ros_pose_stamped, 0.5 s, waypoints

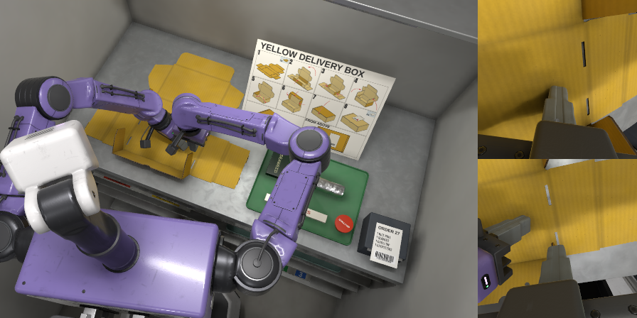R 459 -34 103, 3 -1 -100, -24 -97 0, 0. L 497 16 17, -11 -46 -88, -53 -72 44, 0. Base. Camera -74 -209 1186, 42 3 -91, 13 -99 3
right_pose: {position: {x: 0.4586, y: -0.0337, z: 0.1026}, orientation: {x: 0.993, y: -0.119, z: 0.014, w: 0.002}}
right_gripper: {position: 0.0000}
left_pose: {position: {x: 0.4969, y: 0.0161, z: 0.0167}, orientation: {x: 0.928, y: -0.282, z: 0.012, w: 0.242}}
left_gripper: {position: 0.0000}
base: {forward: 0.0000, left: 0.0000, turn_left: 0.000}

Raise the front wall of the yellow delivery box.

right_pose: {position: {x: 0.5878, y: -0.0645, z: 0.1089}, orientation: {x: 0.990, y: -0.119, z: 0.068, w: 0.010}}
left_pose: {position: {x: 0.4970, y: 0.0161, z: 0.0077}, orientation: {x: 0.930, y: -0.280, z: 0.013, w: 0.240}}
base: {forward: -0.0001, left: 0.0000, turn_left: 0.000}
